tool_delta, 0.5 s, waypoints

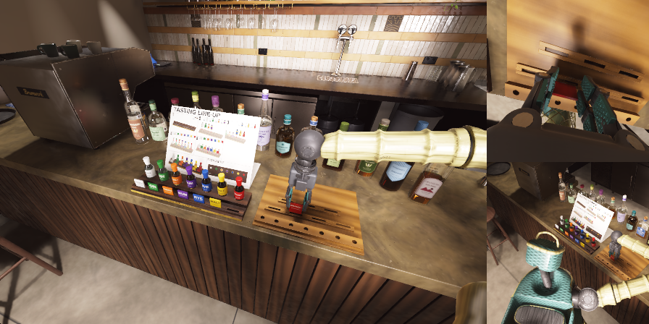R 189 546 514, 0 100 0, 95 0 -32, 43. Base. Head -16 36. Camera 617, 0 59 81, 100 0 0

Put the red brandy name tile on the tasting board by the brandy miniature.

R430326480499500500489 B500500500
